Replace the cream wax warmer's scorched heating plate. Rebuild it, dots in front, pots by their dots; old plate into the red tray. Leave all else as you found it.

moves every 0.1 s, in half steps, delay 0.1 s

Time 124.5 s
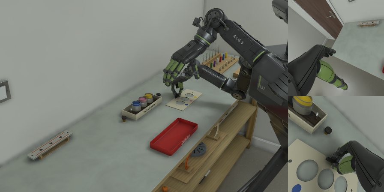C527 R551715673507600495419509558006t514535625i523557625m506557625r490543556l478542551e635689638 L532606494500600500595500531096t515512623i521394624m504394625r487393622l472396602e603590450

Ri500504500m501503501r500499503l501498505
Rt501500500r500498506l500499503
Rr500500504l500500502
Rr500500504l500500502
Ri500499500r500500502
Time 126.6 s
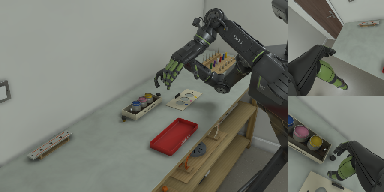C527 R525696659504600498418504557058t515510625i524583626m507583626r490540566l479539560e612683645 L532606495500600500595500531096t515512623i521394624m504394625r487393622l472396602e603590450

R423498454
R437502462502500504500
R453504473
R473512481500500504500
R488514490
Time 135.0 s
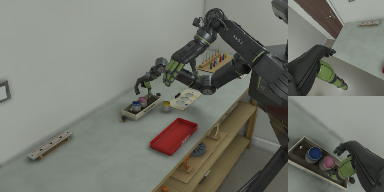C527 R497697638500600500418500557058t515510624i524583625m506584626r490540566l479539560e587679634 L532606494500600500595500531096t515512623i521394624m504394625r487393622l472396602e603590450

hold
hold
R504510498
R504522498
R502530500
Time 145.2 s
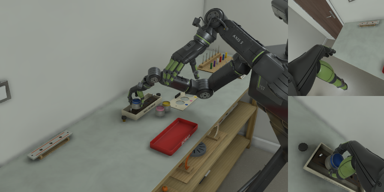C527 R488703624500600500418500557045t515516624i524577626m506576625r491541558l479540553e581680624 L532606495500600500595500531096t515512623i521394624m504394625r487393622l472396602e603590450

R539480471
R555490458r500502499
R568494448
R568498448
R561500452e528520495
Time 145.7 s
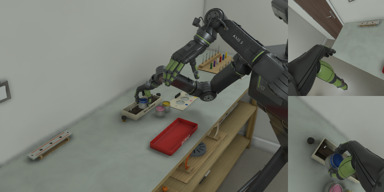C527 R500699615500600500418500557045t515516624i524577626m506576625r490543556l478542551e587684623 L532606495500600500595500531096t515512623i521394624m504394625r487393622l472396602e603590450

R551510459
R539522471
R523536483
R510544492
R504540498
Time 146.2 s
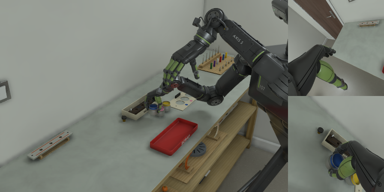C527 R512704606500600500418500557045t515516624i524577626m506576625r490543556l478542551e595690622 L532606495500600500595500531096t515512623i521394624m504394625r487393622l472396602e603590450

R502530500
R502518500
R502512498t500514498i500493499m500493498
Rt500505500i500498500m500498500
Rt500499500i500501500m500501500
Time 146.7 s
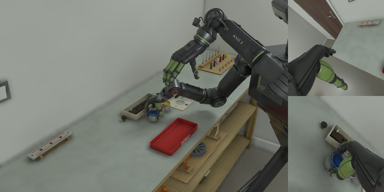C527 R512712606500600500418500557045t515516624i524577626m506576625r490543556l478542551e598692621 L532606495500600500595500531096t515512623i521394624m504394625r487393622l472396602e603590450

R502500500t500497500i500503500m500503500
Rt500495500i500505500m500505500
Rt500494500i500506500m500507500r500498504l500499501
Rt500497500i500504500m500504500r500499504l501498505
Rr500498507l500499504
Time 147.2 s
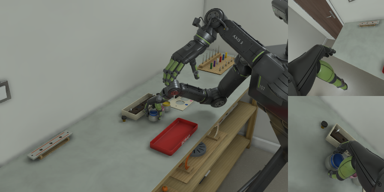C527 R512713606500600500418500557056t515511625i524582626m506582626r490542556l478541551e599692621 L532606495500600500595500531096t515512623i521394624m504394625r487393622l472396602e603590450

Rl500499503
Rr500500503l500500502
Rr500500502
Rr500500502l500500502
Rr500500502
R502494498r500500502l500500502
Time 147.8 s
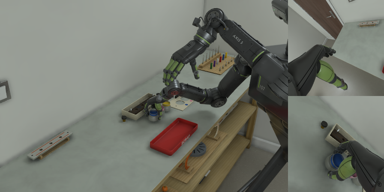C527 R512713606500600500418500557059t515510624i524583626m506584626r490541565l478540557e599692621 L532606495500600500595500531096t515512623i521394624m504394625r487393622l472396602e603590450

R502482498
R504466498l501500501
R504454500
R502450500
R502458498l500499501
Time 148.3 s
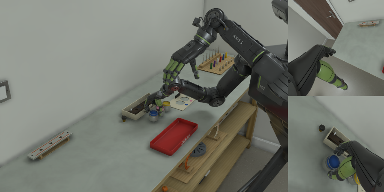C527 R512705606500600500418500557059t515510624i524583626m506584626r490541566l479540559e596691621 L532606495500600500595500531096t515512623i521394624m504394625r487393622l472396602e603590450

R502470498
R502482498
R502492500500502500500
hold
hold
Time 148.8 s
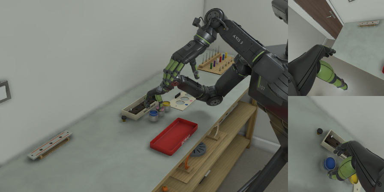C527 R512700606500600500418500558059t515510624i524583626m506584626r490541566l478539560e593689621 L532606495500600500595500531096t515512623i521394624m504394625r487393622l472396602e603590450

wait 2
Ri499501500m500499500
Rt501495501i498507501m499488496
Rt500487500i495515500m499470480
Rt500481499i494519498m500464462
Rt500483498i493515497m501474459
Ri496508498
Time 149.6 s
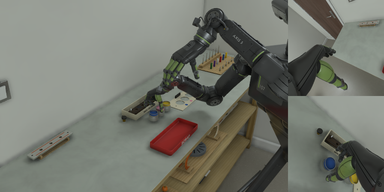C527 R512700606500600500419500558066t515494625i518601625m505549597r490541566l478539560e593689621 L532606495500600500595500531096t515512623i521394624m504394625r487393622l472396602e603590450

hold
Rm500499494
Rm500500495
R502498502t500511502i499488502
R498496508
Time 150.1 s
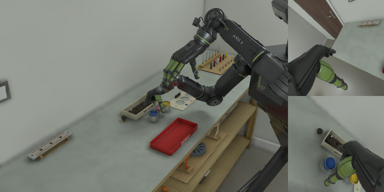C527 R512700606500600500419500558071t515488623i515606624m506544575r490541566l478539560e593689621 L532606495500600500595500531096t515512623i521394624m504394625r487393622l472396602e603590450

R493496518t500513501i500487501
R487496526t500510500i500489500
R483496536t500509499i500490499
R481494543t500509500i500489500e491484524
R479492549t500510500i500496500
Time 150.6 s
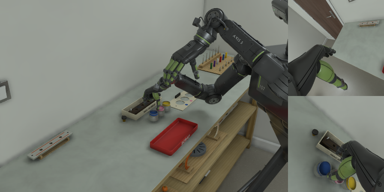C527 R508700613500600500418500558042t515507625i515584625m506544574r490541566l478539560e592688623 L532606495500600500595500531096t515512623i521394624m504394625r487393622l472396602e603590450

R474494551t500504500i500496500
R474494551t500502500i500498500
R479494547t500497500i500499500
R481494543t500504500i500495500m500500499r500500499l501500499
R483494540t500503500i500499500m500499500r500499500l501500500
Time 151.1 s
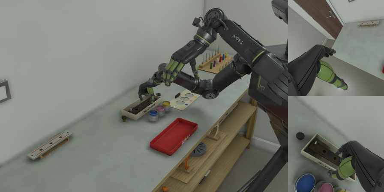C527 R501700627500600499418501558035t515512625i515579625m506544574r490541566l478539560e590683629 L532606495500600500595500531096t515512623i521394624m504394625r487393622l472396602e603590450

R485496534t500505499i500494499m500500499r500500499l500500499
R487502528t500501500i500502500m500500501r500500501l500501500
R491510524
R496514516t500499500l500500501
R500516508t500499500
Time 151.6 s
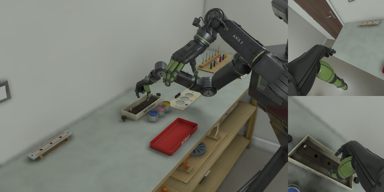C527 R497701636500600500418500558030t515515625i515578625m506544575r490540567l479539559e588681632 L532606495500600500595500531096t515512623i521394624m504394625r487393622l472396602e603590450

R500512502
R502506498r500500499
R502500498
hold
hold
R502512500502498500500
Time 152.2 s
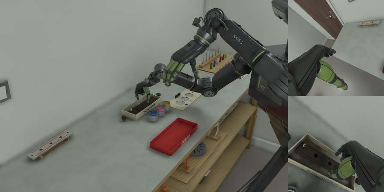C527 R497704636500600500418500558031t515515625i515579625m506544575r490540566l478539560e589681632 L532606495500600500595500531096t515512623i521394624m504394625r487393622l472396602e603590450

R502526500
R504532500
R504528500
R504522498
R502514498
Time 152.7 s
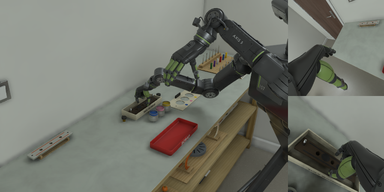C527 R497711637500600501418500557031t515515625i515579625m506544575r490540566l478539560e591683631 L532606495500600500595500531096t515512623i521394624m504394625r487393622l472396602e603590450

R502506498
hold
hold
Rt500505500i500495500
hold
Rt500505500i500495500
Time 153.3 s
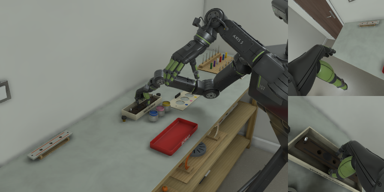C527 R497713637500600500418500557028t515517625i515577625m506544575r490540566l478539560e591683631 L532606495500600500595500531096t515512623i521394624m504394625r487393622l472396602e603590450

Rt500501500i500499500
Rt500506499i501494499m500500499l500500499
Rt501512498i502487498m500500497r500500497l501500497
Rt501518496i502482496
Rm500500497r500500497l501501497
Rt501518496i502482496m500500497r500500497l501501497
Rm500500497r500500497
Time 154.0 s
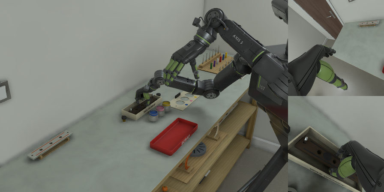C527 R497713637500600500418500557023t515520624i515574625m506544571r490540563l479539557e592684631 L532606495500600500595500531096t515512623i521394624m504394625r487393622l472396602e603590450

Rm500500497r500500497l500500498
Rm500500497r500500497l500500498
hold
R502494498m500500497r500501497l500501498
R502488498
R502480498m500500497l500501498
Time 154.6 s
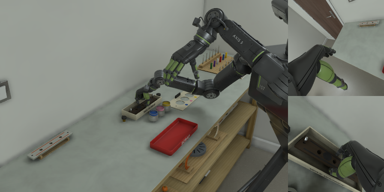C527 R497713637500600500418500557023t515520624i516574625m506544566r491540558l479540553e591684631 L532606495500600500595500531096t515512623i521394624m504394625r487393622l472396602e603590450

R502472500m500501498r499501499l500501499
R502468500
R502466498
R502466498i501482496m500501499r500502499
R502468498
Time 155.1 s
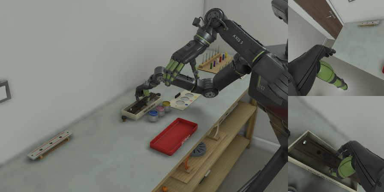C527 R497707637500600500418500557024t515520624i516574625m506545563r490542556l478542551e590682632 L532606495500600500595500531096t515512623i521394624m504394625r487393622l472396602e603590450

R502470500
R504472500
R502478500
hold
hold
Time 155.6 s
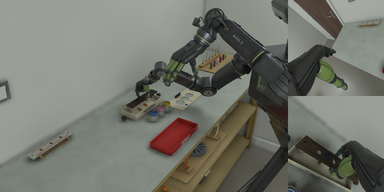C527 R497701637500600501418500557024t515520624i514574625m506545563r490543556l478542551e588680632 L532606495500600500595500531096t515512623i521394624m504394625r487393622l472396602e603590450

hold
R504496498
R506490492
R510476486
R517472470
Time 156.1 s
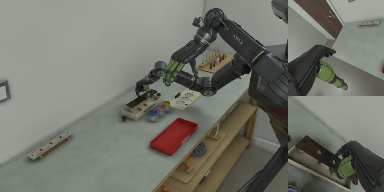C527 R497700636500600500418500557024t515520624i514574625m506545563r490543556l478542551e588681632 L532606495500600500595500531096t515512623i521394624m504394625r487393622l472396602e603590450

R527482451e506508494
R538492435
R544496429
R544496423498498502500
R544498421
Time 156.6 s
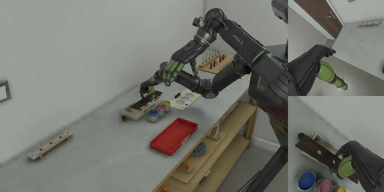C527 R504697623500600501418499557024t515520624i514574625m506545563r490543556l478542551e590684629 L532606495500600500595500531096t515512623i521394624m504394625r487393622l472396602e603590450

R544498423
R544498423
R544496423
R544496423
R544496423498498500500
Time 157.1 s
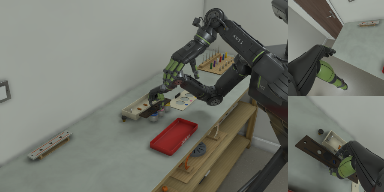C527 R516697602499600500418499557024t515520624i514574625m506545563r490543556l478542551e594690620 L532606495500600500595500531096t515512623i521394624m504394625r487393622l472396602e603590450

R544498423e503512464
R544498423e503512460
R544498423e516524422
R544498423e535530393
R544498423e541522393
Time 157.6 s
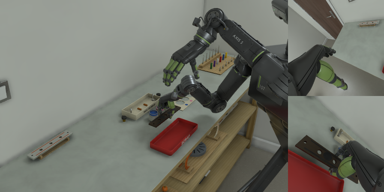C527 R528697581498600499417499556024t515520624i514574625m506545563r490543556l478542551e596695607 L532606495500600500595500531096t515512623i521394624m504394625r487393622l472396602e603590450

R540500433500498500500e536512421
R532508445
R521518463
R513522482
R506518496
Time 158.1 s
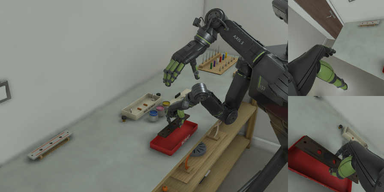C527 R537699564498600499417499555024t515520624i514574625m506545563r490543556l478542551e605698589 L532606494500600500595500531096t515512623i521394624m504394625r487393622l472396602e603590450

R502508500
hold
hold
Rt500517496i503482496
hold
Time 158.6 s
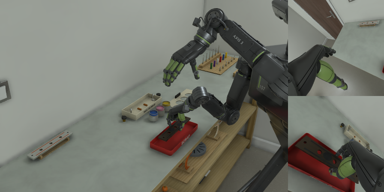C527 R537702563499600499417500555024t515520624i514574625m506545563r490543556l478542551e608699589 L532606494500600500595500531096t515512623i521394624m504394625r487393622l472396602e603590450

R502496502
R500496504
hold
hold
hold
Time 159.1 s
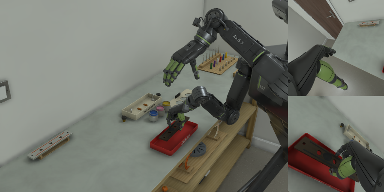C527 R537702564499600499417500555024t514520624i515574625m506545563r490543556l478542551e607699589 L532606494500600500595500531096t515512623i521394624m504394625r487393622l472396602e603590450

R506512500500504500500
R508528500502506500500
R506538500
R502540500
R502532500
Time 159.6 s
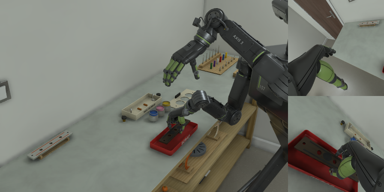C527 R538708564499600500418499558024t514520624i515574625m506545563r490543556l478542551e611700590 L532606494500600500595500531096t515512623i521394624m504394625r487393622l472396602e603590450

R502522500
R502514500
R502510502t502513498i501487498
R502504502t500504499i500495499
Rt500499500i500501500
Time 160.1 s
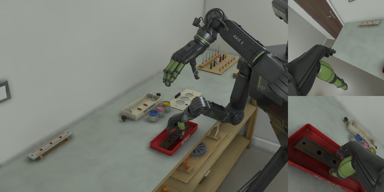C527 R538714564499600500418499558024t514520624i515574625m506545563r490543556l478542551e614701591 L532606494500600500595500531096t515512623i521394624m504394625r487393622l472396602e603590450

Rt500497500i501503500
Rt500495500i501505500
R502500500t500490500i500508500m500499505r500498504l500499501
Rt500489500i499506500m500498507l501498505
Rt501490500i499503500m500498507r500498507l500499504
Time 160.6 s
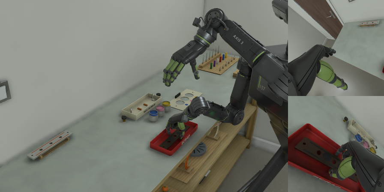C527 R538714564499600500418499558032t514516624i516580625m506545563r490543556l478541551e614701591 L532606494500600500595500531096t515512623i521394624m504394625r487393622l472396602e603590450

Rm500499507r500500504l500499503
Rm500500505r500500502l500500502
Rr500500502
Rt501500500l500500502
Rr500500502
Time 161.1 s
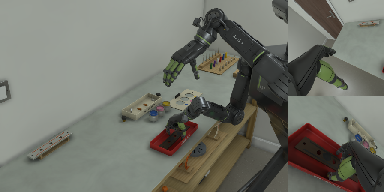C527 R538715564499600500418499558041t515507624i515583625m506543574r490541563l478540557e614701591 L532606494500600500595500531096t515512623i521394624m504394625r487393622l472396602e603590450

Rt500502500r500500502l500500502
hold
R502496500t500503501r500499501l501500501
R500484500r500499501
R500468500t500503500l501499501
R502450500
R502438500e464492489
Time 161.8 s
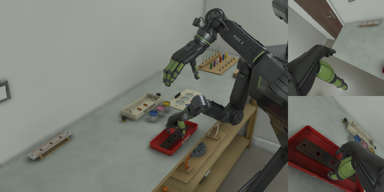C527 R538711564499600500418499558038t515510625i515583625m506543574r490540566l479539559e613700590 L532606494500600500595500531096t515512623i521394624m504394625r487393622l472396602e603590450

R502438500e462490485
R502446500500502500500e477490469
R500460500e493492462
R502474500e501494466
R502486502e501498480
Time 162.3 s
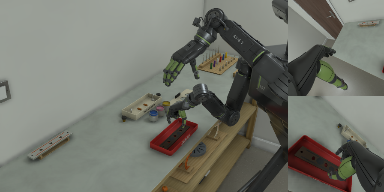C527 R538697564499600500419499558037t515511624i515583625m506543574r490540566l479539560e607698584 L532606494500600500595500531096t515512623i521394624m504394625r487393622l472396602e603590450

hold
hold
hold
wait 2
R502500500
hold
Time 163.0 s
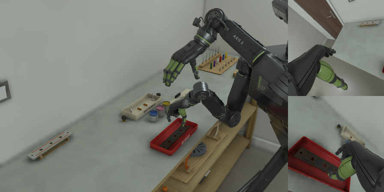C527 R538696564499600500419499558037t515511624i515583625m506543574r490540566l479539560e607698582 L532606494500600500595500531096t515512623i521394624m504394625r487393622l472396602e603590450

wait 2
Rt500499500i501501500m500500501
Rt500494501i502507501m499501512
Rt500486501i505515501m499509532
Rt500481499i506516500m499538547
Rt500483498i507515498m501560538
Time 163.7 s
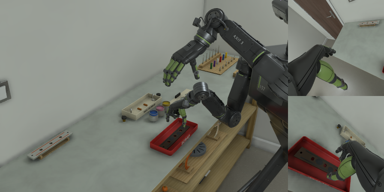C527 R538696564499600500419499558054t515501625i518595627m505546597r490540566l479539560e607698582 L532606494500600500595500531096t515512623i521394624m504394625r487393622l472396602e603590450

Rm501547519
Rm501529503
Rm500511499
hold
B501501500
